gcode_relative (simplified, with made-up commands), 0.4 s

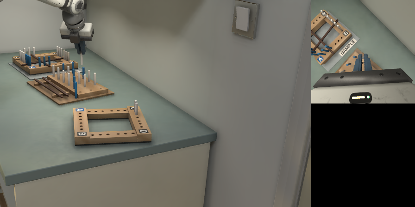R 722 450 919, 33 38 -86, 77 -64 1, 6. Base. Camera 107 -962 1303, 53 77 -36, 83 -55 5

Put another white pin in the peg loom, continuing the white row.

G91 G1 X-5.3 Y-77.8 Z21.4 A-0.1 B0.3 C2.4 S0.0
